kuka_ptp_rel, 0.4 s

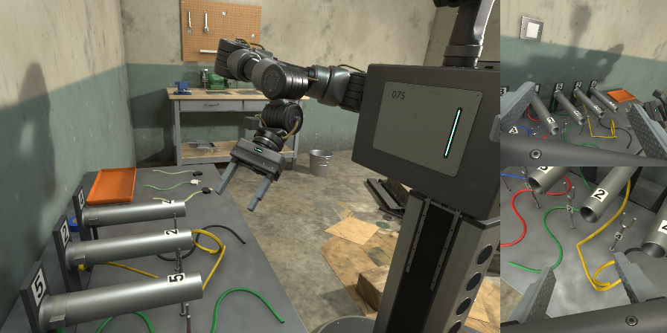R joints 103 24 -100 132 -72 -38 -25, 525 -83 169, 64 30 -71, 58 -79 19, 70. L joints 29 61 21 126 -60 12 -82, 497 341 394, 68 -73 -7, -72 -69 8, 110. Torso joints 691. Base. Camera 729 412 442, -40 -85 -36, -91 41 4

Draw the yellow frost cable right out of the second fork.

R: PTP_REL {A1 0.54, A2 -0.12, A3 -0.51, A4 0.22, A5 0.29, A6 0.08, A7 0.36}
L: PTP_REL {A1 -0.33, A2 -0.05, A3 0.36, A4 0.05, A5 -0.03, A6 0.10, A7 -0.07}
